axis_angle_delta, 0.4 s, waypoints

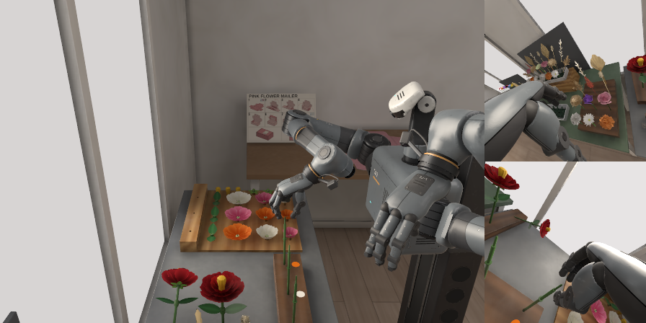R 426 19 243, 10 -2 -99, 99 -4 11, 27, tips 17 25 123, 25 68 125, 6 69 125, -13 40 67. L 299 479 471, 0 0 -100, -82 -58 -1, 96, tips 17 13 122, 29 -106 123, 6 -107 125, -18 -107 121. Base. Camera 594 1067 910, -3 -91 -42, -100 4 -1

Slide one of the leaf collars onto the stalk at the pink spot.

right position: 6.7 -5.7 5.5; rotation: 0.02 1.00 0.02 1.3; gripper: 2.7; thumb: 0.0 0.1 0.0; index: 0.0 0.1 0.0; middle: 0.0 0.0 0.0; ring: 0.0 0.0 0.0
left position: 0.0 0.0 0.0
base: 0.0 0.0 0.0
